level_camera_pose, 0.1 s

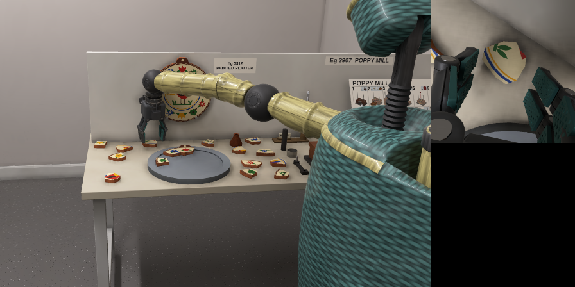R -221 665 1757, -7 99 15, 91 0 41, 67. Base. Camera 711, 1 36 93, 100 -4 0
R445666689493599515591500541067 B500500500

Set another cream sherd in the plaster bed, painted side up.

R444668689494599515591500541067
